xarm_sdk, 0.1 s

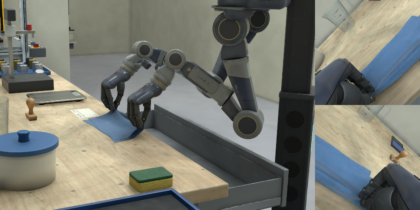R 522 113 943, 4 4 -100, 70 71 5, 0, tips 14 39 125, 23 49 125, 3 50 126, -12 47 121, -28 49 109. L 358 274 942, 1 1 -100, -83 -56 -2, 0, tips 14 -38 125, 19 -51 126, 4 -50 126, -13 -47 121, -27 -49 109. Camera -216 1766 1401, 31 -92 -24, -94 -33 1
right.set_servo_cartesian([521.5, 113.5, 942.7, 177.0, 0.1, 135.6])
right.set_gripper_position(0)
right.move_thumb(13.9, 38.5, 124.8)
right.move_index(22.6, 48.6, 125.1)
right.move_middle(2.9, 50.0, 125.7)
right.move_ring(-12.1, 46.8, 121.2)
right.move_little(-27.7, 49.0, 109.5)
left.set_servo_cartesian([358.1, 273.7, 941.9, -179.1, -0.1, -56.2])
left.set_gripper_position(0)
left.move_thumb(14.1, -37.7, 125.0)
left.move_index(19.3, -51.1, 125.8)
left.move_middle(4.5, -50.4, 125.5)
left.move_ring(-12.5, -47.0, 121.1)
left.move_little(-27.3, -48.9, 109.4)

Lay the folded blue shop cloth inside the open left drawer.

right.set_servo_cartesian([522.7, 113.6, 946.1, 177.0, 0.1, 135.6])
right.move_thumb(17.4, 62.9, 114.9)
right.move_index(19.4, 37.4, 120.3)
right.move_middle(4.1, 43.0, 122.2)
right.move_ring(-12.1, 46.7, 121.2)
right.move_little(-27.7, 49.8, 109.5)
left.set_servo_cartesian([359.2, 274.0, 945.3, -178.9, -0.1, -56.5])
left.move_thumb(17.1, -62.4, 115.3)
left.move_index(19.4, -36.4, 119.8)
left.move_middle(4.7, -44.9, 122.9)
left.move_little(-27.1, -49.4, 109.4)
